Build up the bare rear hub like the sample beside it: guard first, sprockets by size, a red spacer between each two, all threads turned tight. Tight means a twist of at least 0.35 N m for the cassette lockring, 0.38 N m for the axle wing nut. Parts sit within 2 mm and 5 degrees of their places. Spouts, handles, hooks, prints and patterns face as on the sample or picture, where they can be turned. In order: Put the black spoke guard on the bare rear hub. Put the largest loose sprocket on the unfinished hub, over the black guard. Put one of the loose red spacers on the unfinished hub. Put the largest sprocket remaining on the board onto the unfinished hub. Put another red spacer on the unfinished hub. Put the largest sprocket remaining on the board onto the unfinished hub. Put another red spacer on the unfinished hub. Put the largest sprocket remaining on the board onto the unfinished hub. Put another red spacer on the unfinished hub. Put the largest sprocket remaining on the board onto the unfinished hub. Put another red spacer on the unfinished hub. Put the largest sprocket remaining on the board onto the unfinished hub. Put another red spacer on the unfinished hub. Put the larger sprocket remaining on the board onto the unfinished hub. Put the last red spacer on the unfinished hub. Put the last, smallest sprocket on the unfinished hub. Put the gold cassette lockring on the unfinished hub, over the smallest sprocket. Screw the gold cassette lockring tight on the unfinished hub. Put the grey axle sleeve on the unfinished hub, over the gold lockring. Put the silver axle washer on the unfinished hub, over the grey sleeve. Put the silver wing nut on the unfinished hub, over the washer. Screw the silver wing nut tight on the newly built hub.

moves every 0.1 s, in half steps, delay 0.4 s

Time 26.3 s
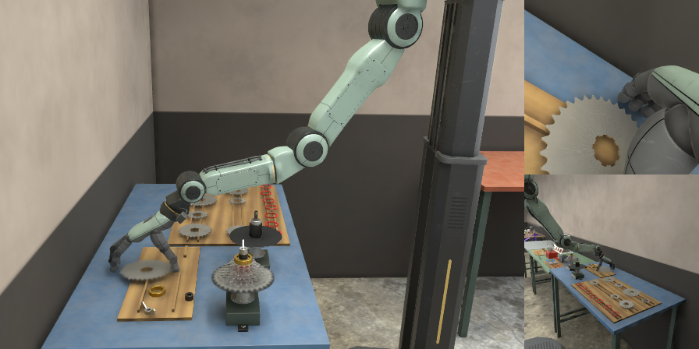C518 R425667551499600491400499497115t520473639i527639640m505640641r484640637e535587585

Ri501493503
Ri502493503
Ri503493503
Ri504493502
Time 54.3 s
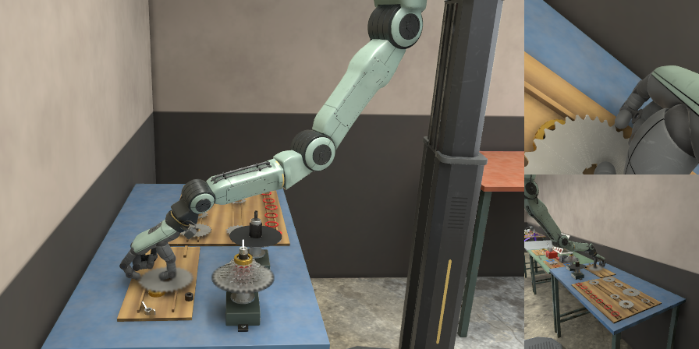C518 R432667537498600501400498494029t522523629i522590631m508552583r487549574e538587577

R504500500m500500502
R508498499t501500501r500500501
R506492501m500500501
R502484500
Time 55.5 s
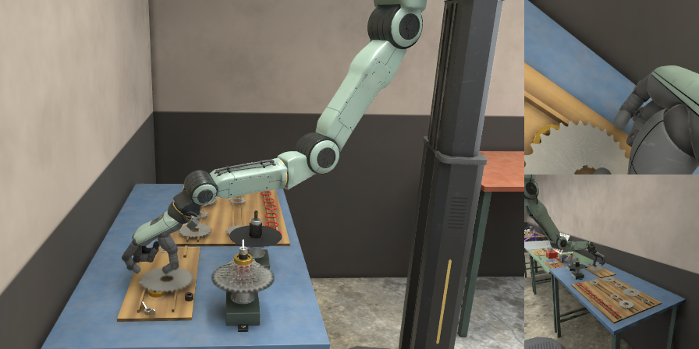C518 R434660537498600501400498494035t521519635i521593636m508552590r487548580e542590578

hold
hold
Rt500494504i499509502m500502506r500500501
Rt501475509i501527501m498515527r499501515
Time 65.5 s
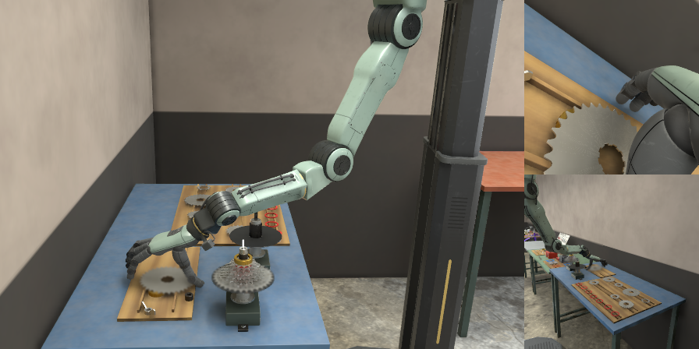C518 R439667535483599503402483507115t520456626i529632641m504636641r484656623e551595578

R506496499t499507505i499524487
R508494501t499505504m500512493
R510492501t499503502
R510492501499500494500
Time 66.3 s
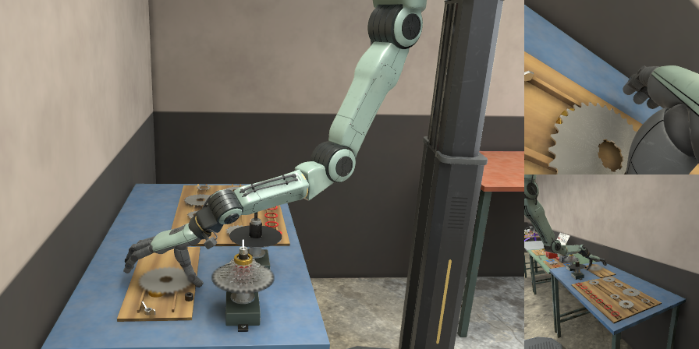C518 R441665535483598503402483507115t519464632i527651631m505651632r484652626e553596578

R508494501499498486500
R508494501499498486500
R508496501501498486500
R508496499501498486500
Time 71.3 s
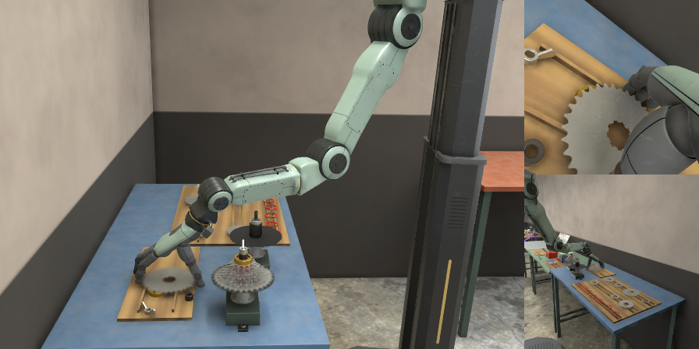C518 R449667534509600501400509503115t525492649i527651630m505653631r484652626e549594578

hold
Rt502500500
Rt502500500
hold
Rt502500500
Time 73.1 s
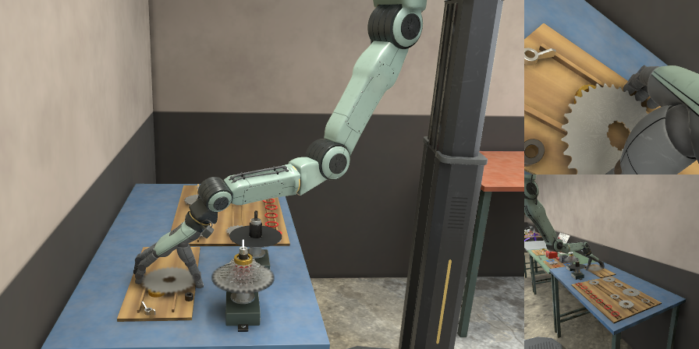C518 R449667534509600501400509503115t528490648i527651630m505653631r484652626e549594578

Rt498521502
Rt495521501i500498501
Rt497520502
Ri500495503m500496501
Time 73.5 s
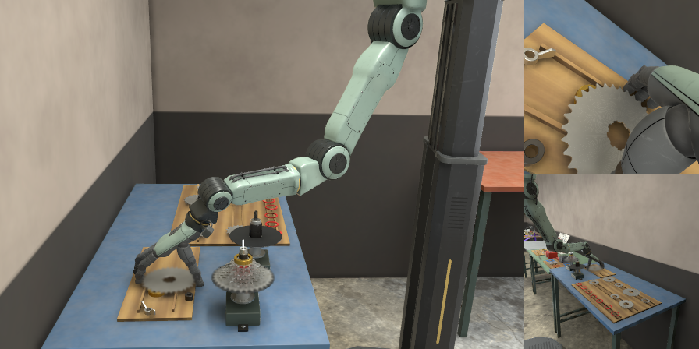C518 R449667534509600501400509503115t519497650i527651630m505653631r484652626e549594578

Rt499517502
Rt503517502
hold
R500498502
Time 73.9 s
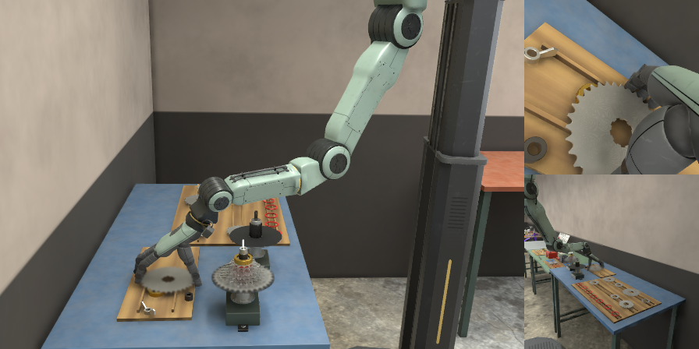C518 R450667534510600501401510503115t515503650i528655628m505655630r484652626e549593578

R502496500
R502494500
R500488500
R500484500
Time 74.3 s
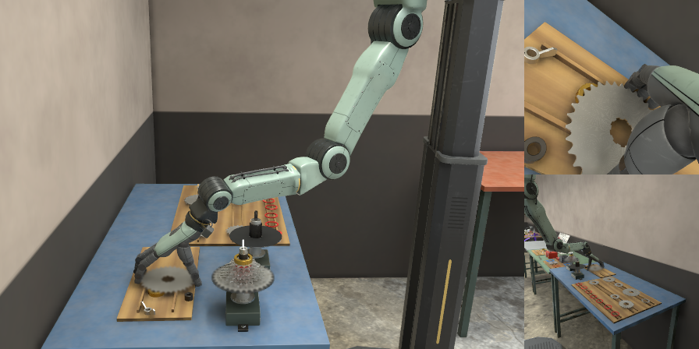C518 R450667535510599501401510503115t516503650i528654628m505655630r484652626e549593578

R500486500
R500492500t507507501
Rt506508500
Rt507510500
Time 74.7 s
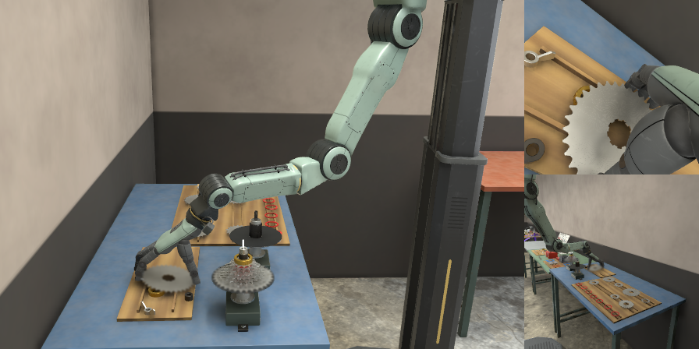C518 R450664535510600501401510503115t517512652i528652630m505652631r484652626e550594578

Rt507510500
R500500500t506510500
R500494500t505510499
R500488500t499511499
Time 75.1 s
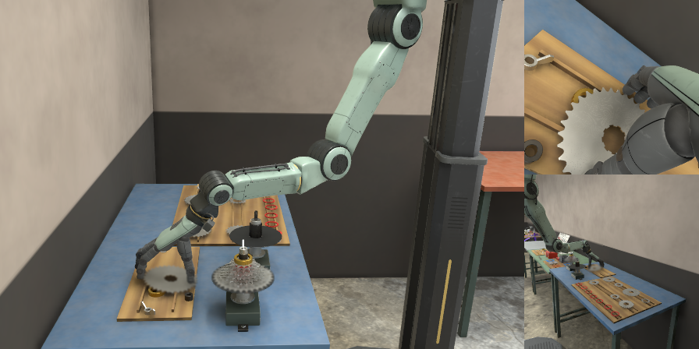C518 R450663535510600501401510503108t523523653i528649631m505651631r484652626e550594578

R500490500t493509499
Rt490506499
Rt495503499
hold
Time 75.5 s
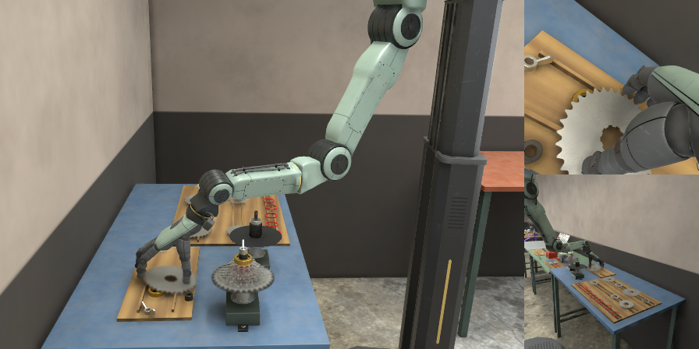C518 R450662535510600501401510503097t530534652i528649631m505651631r484652626e550594578

Rt498503499
Rt495485501
Rt499486501
Rt503486501
Rt504477500
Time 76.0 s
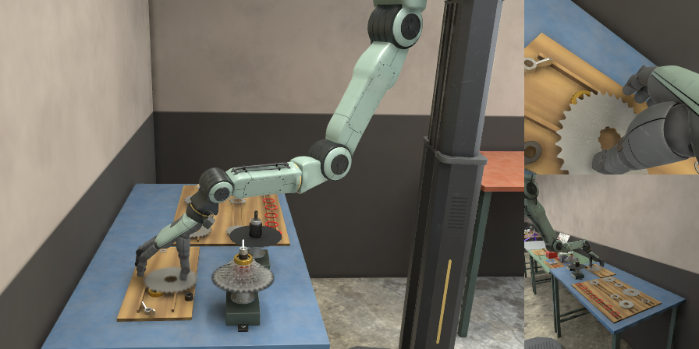C518 R450661535510600501401510503088t521542651i528649631m505651631r484652626e550594579

Rt502476500
Rt500477499
Rt498477496
Rt498480495
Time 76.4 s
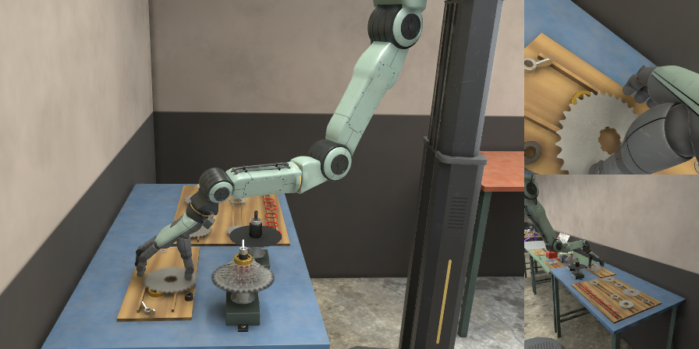C518 R450661535510600501401510503103t521528652i528649631m505651631r484652626e550594579

hold
hold
hold
R497508512500502504500t500501500
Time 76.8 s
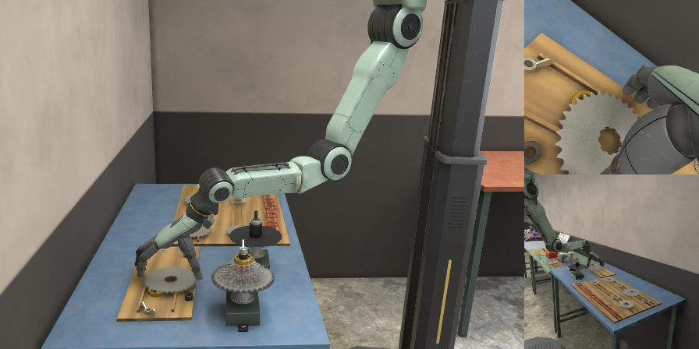C518 R450661535510600501401510503115t521494649i528649631m505651631r484652626e550594579

R494518521501504508500t500501500
R495522515t501500500
R497518506t502499500
R496514500500500502500
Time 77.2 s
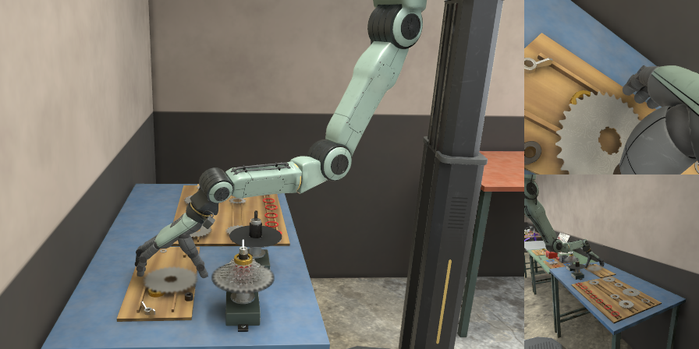C518 R450661535509600501400509503115t520487647i528649631m505651631r484652626e550594579

R496510498t502499500
R494504499t500500501
R494502501t499500500
R496500500
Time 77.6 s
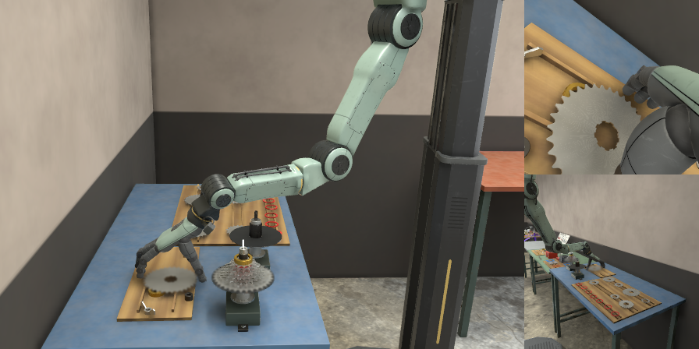C518 R449666538506600502400506505115t521487647i528649631m505651631r484652626e551595580

Rt498502500
Rt503503501
Rt502501501
Rt502497499
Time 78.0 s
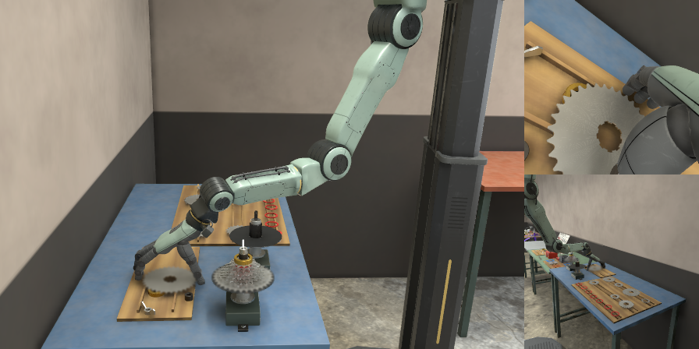C518 R448667538506600502400505505115t522487647i528649631m505651631r484652626e550594579

Rt501493498
Rt498497499
R500502500500500502500t497501500
R500502500500500504500t497504501
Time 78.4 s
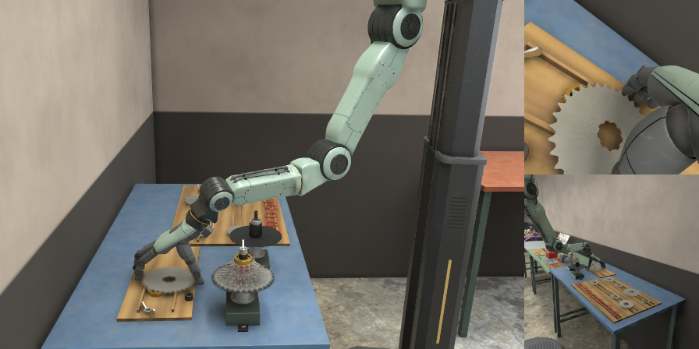C518 R447667537505600502400505505115t523488648i528649631m505651631r484652626e550594579

Rt498503501
hold
hold
Ri502497503
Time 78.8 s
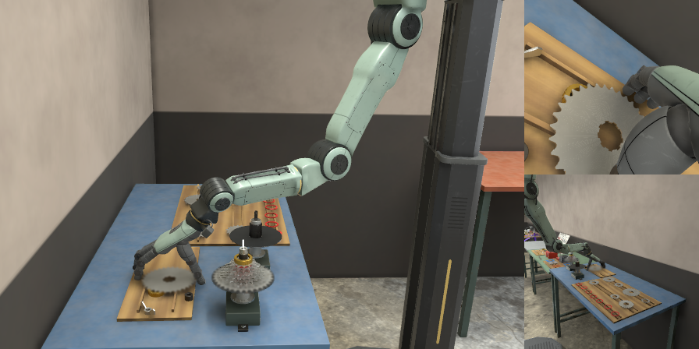C518 R447667537504600502400504505115t521485647i528649631m505651631r484652626e550595579

Ri501497503
Ri502495503
Ri502493504
Ri505497503
Ri505492504
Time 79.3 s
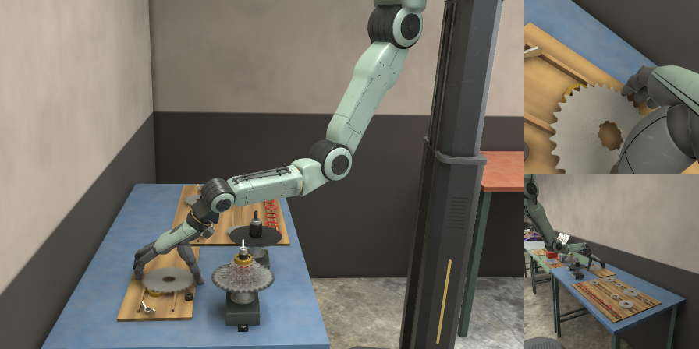C518 R447667537504600502400504505115t519487647i528649632m505651631r484652626e551595579

Ri504492504
Rt502502501
Rt503503501i501496502
Rt505504501i500497501
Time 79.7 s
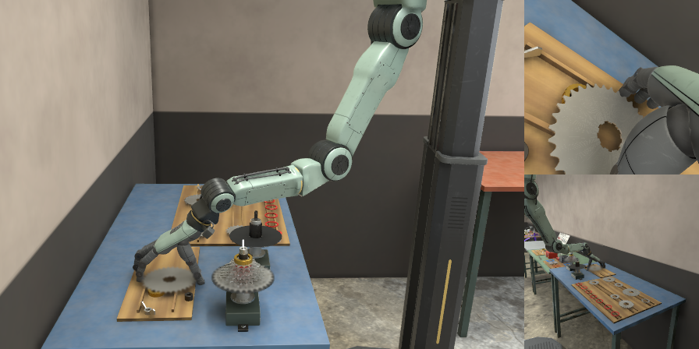C518 R447667537504600502400504505115t519486647i532644636m505651631r484652626e551595579

hold
Ri499497501
Rt499504501
hold
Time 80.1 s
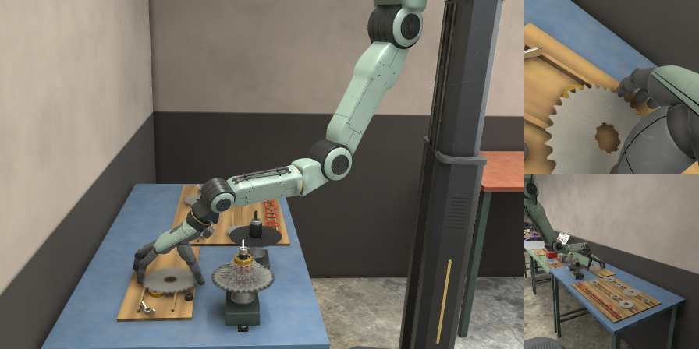C518 R447667538504600502400503505115t521484647i536640638m505651631r484652626e551595579

hold
R500498500
R500494500
R500492500
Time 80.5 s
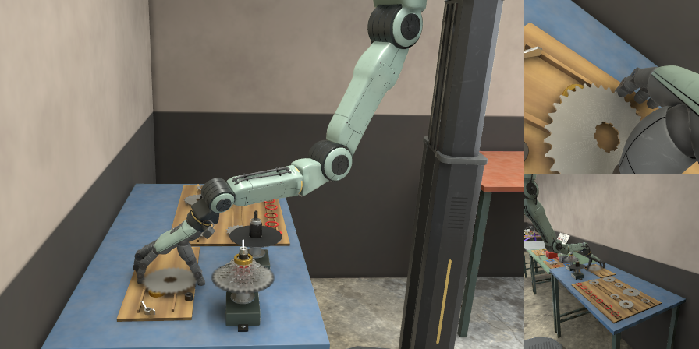C518 R447667537504600502400503505115t524485646i535640638m505651631r484652626e551595579

R500492500
R500488502t509502501
R500486502
R500490500t509501500i500498501
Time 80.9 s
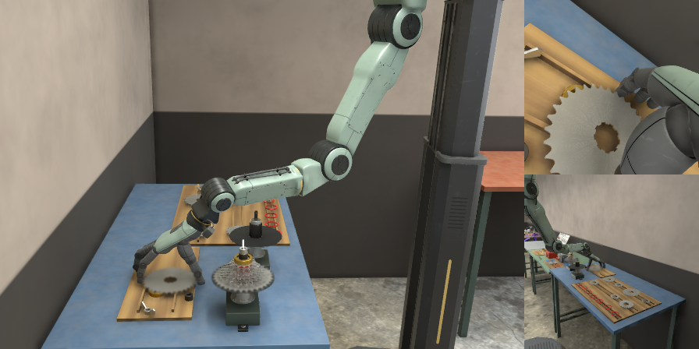C518 R447666537504600502400503505115t522485646i535640638m505651631r484652626e551595579

Rt505500500
Rt501500500
Rt498500500
Rt489489494i493503501m500490510r500493507
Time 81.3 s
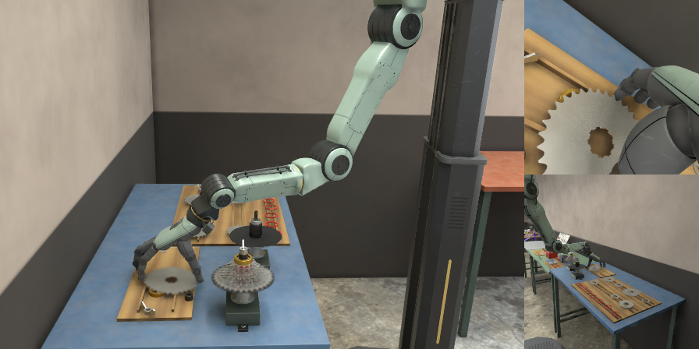C518 R447663538504600502400503505115t530487647i535637639m505651631r484652626e551595580

R504500498500498500500t490482490i493506498m500493507r500492507
R506498495500496500500t490480489i494509495m500498502r500496503
R507496493500494502500t495484488i498510492m500506494r500504496
R507496493500494502500t498490491i499509493m500507493r500506494
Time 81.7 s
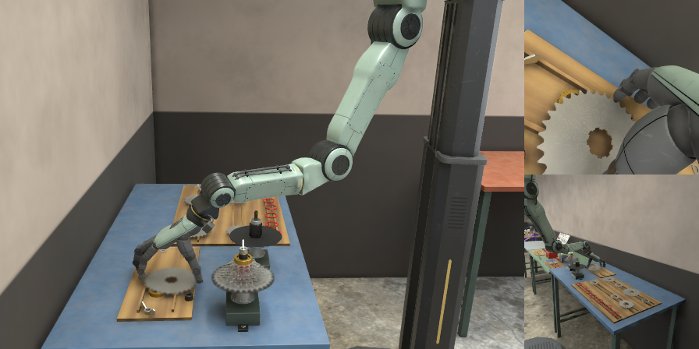C518 R447663537504600502400504505115t532487647i535636639m505651631r484652626e551595580

R507498493500494500500
R505498493500494500500i500502498
R502498496
Rt499500499
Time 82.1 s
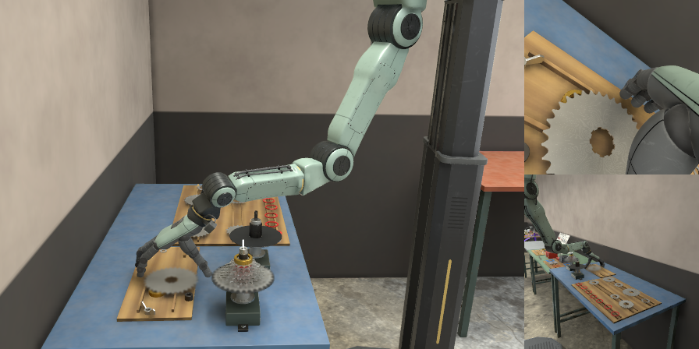C518 R448663537503600502400503502115t520466636i527646635m505647636r484647631e552596580

hold
hold
Rt504499503
Rt507509510
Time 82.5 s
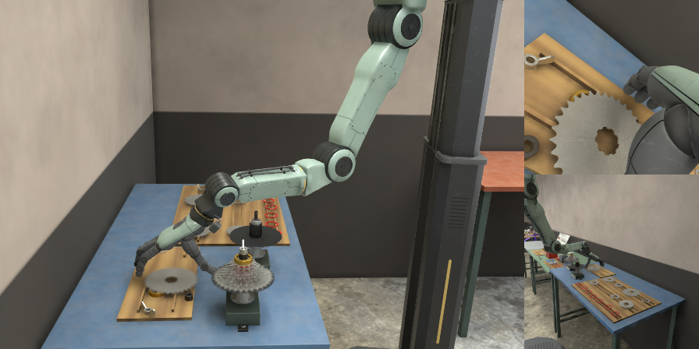C518 R449663535503600502400503498115t520461630i527651631m505651631r484652627e553596580

Rt508520515
Rt501522514
Rt496517509
Rt493510504
hold
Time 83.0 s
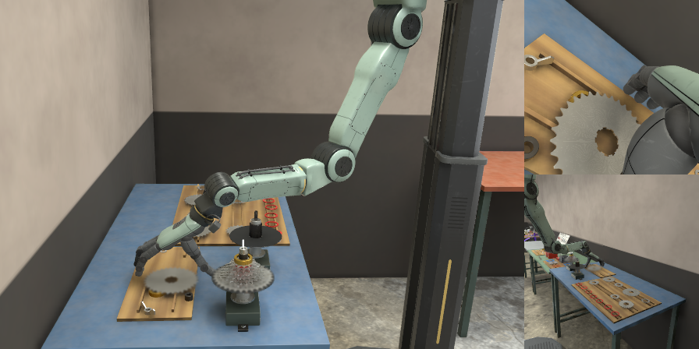C518 R449663535503600502400503498115t524466636i527651630m505651631r484652627e553596580

hold
hold
R502508500
R504516502
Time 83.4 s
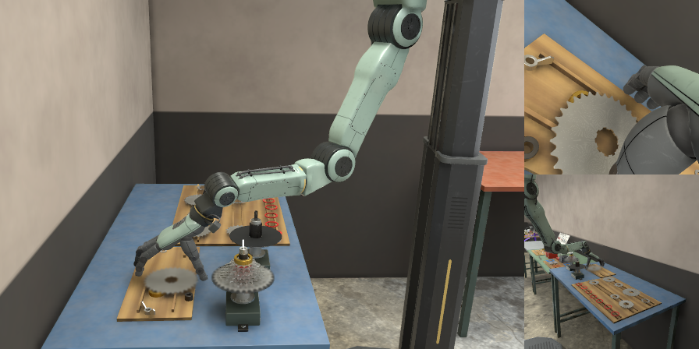C518 R449663535503600502400503498115t520487648i527651630m505651631r484652627e553596580

R504520502
R500518500
R496510498
R492504499
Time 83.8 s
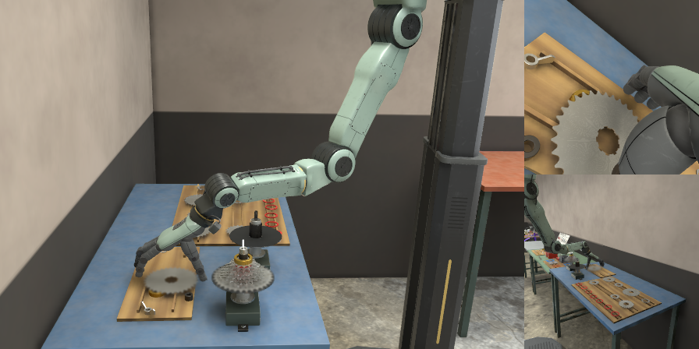C518 R450664535503600502400503498115t519488648i527651630m505651631r484652627e553596580

R490502501
R492500501t500501500
R496500500
Rt501503501
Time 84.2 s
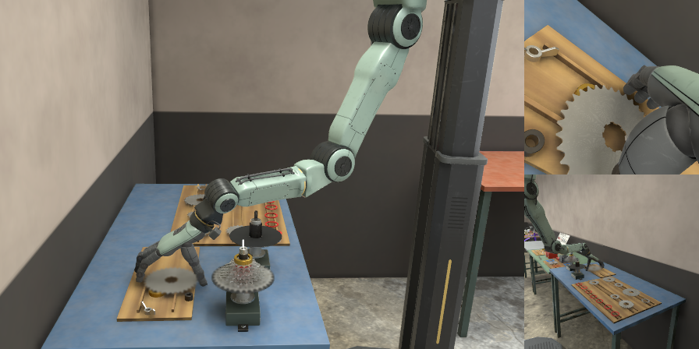C518 R449667535503600502400503498115t519488648i527651630m505651631r484652627e553596580

Rt504502501
Rt504499500
Rt504496499
Rt501498499
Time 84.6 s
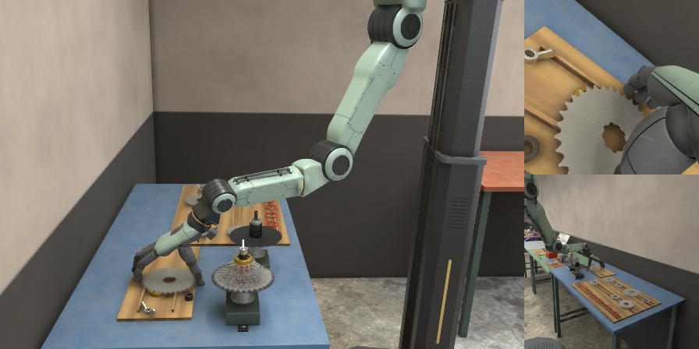C518 R448667535503600502400503498115t519488647i527651630m505651631r484652627e551595579

Rt497500500
Ri502494506m500495507
Rt497502501
Ri502487507m499491506
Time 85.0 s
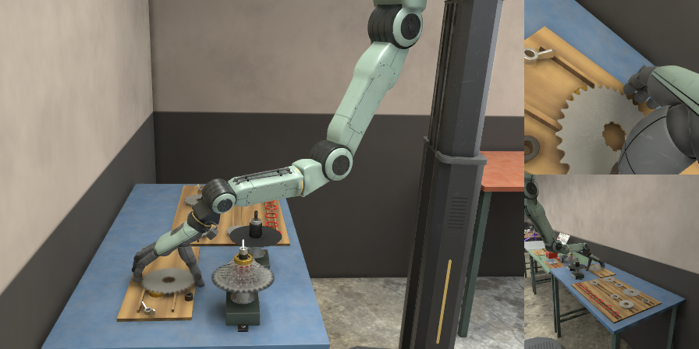C518 R448667535503600502400503498115t524487647i527651630m505651631r484652627e551595579

Ri502486507m498490506
Rt499501500i504487506m498486505
Rt499504501i505483506m500483504
Rt500506502i505483506m502483504
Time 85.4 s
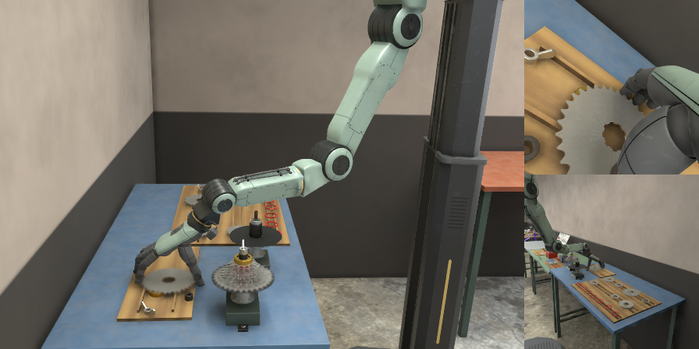C518 R448667535503600502400503498115t520488648i529646635m505647637r484652627e551595579

R504506500500500498500t504507502i507482505m504483503
Rt508508503i507482504m504483502
Rt510507503i505482504m504483502
Rt511506502i501483503m502483501
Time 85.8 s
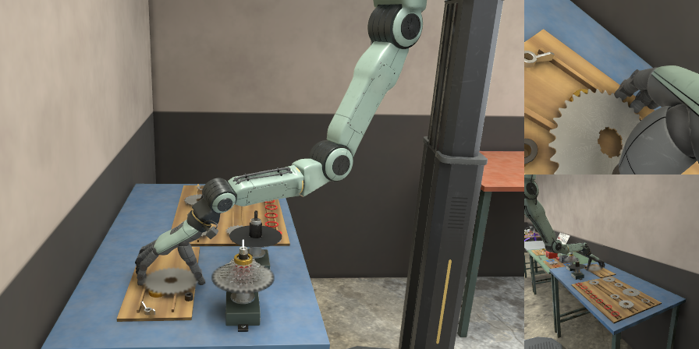C518 R447666535502600502400502498115t518482646i536635640m504635641r484652627e551595579

Rt510506502i496484502m499484500
Rt503506502i494487502m496484500
Rt499506502i495491501m495484499
R508514503t497507502i498495501m495484499
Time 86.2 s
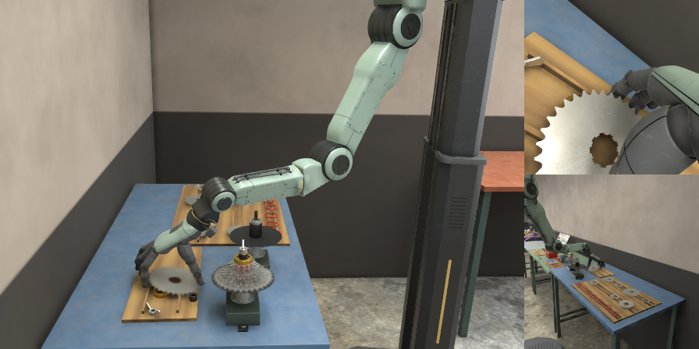C518 R447665535502600502400502498115t527483647i543620644m508622643r484652627e551595579

Rt497506502m497484498
Rt497506502m499485498
Rt497506502i500496500m501487499
Rt503505502i498489501m500488499
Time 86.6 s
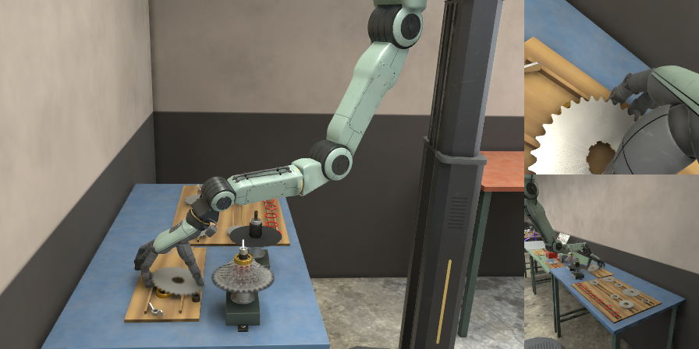C518 R447665535502600501400502498112t529482646i538614645m504613643r484652627e551595579

Rt501500500i501502501m498512501
Ri504516497m499516500
Rt499501500i505516497m500516500
Ri505516496m500516498
Ri505516495m500516497
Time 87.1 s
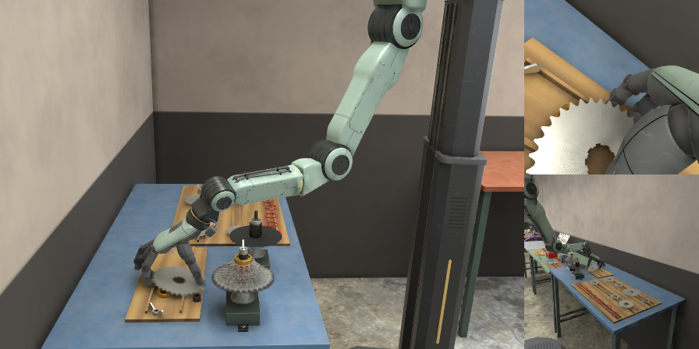C518 R447665535501600502400501498108t529481646i538610646m501607641r484652627e551595579

Ri504516494m499516496
Ri502516493m499516495
Ri501514493m499511497
Ri500509496m499508499
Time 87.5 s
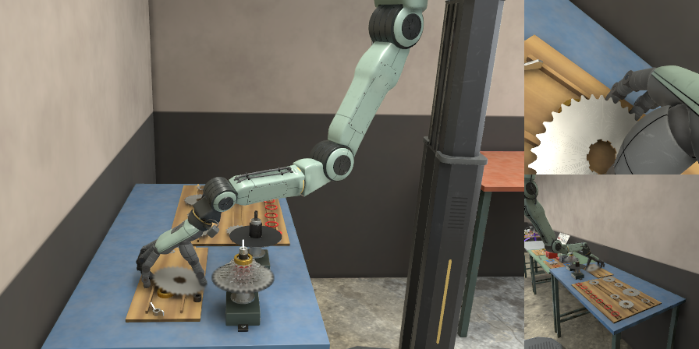C518 R448666535502600501400502498115t528480645i543626643m501629641r484652627e551595579

Rt500502501i500505498m499505500
Ri500503499m499505500
Rm499505499
Rm499505499
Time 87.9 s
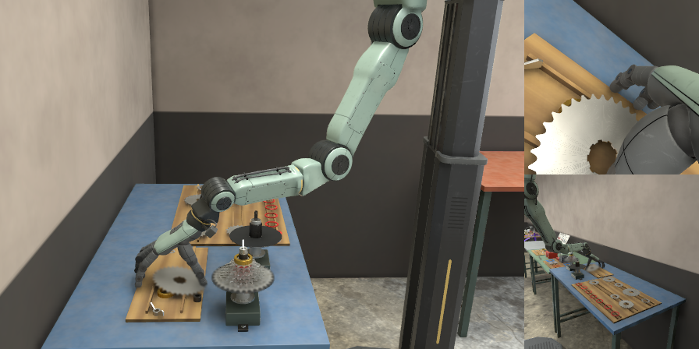C518 R448666535504600502400504498115t528480645i546645635m500646637r483652626e551595579

R502504502m499505499
R504498502
R506494501
R506490501
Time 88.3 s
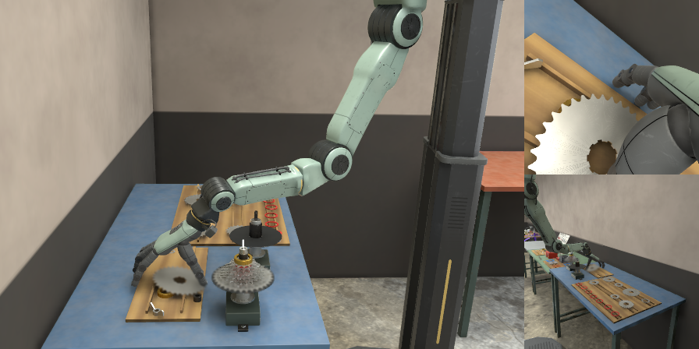C518 R448666535504600502400504498115t528479645i546651633m500653637r483652626e551595579

R504486500
R504482500
R502486500
Ri493500502m502499503
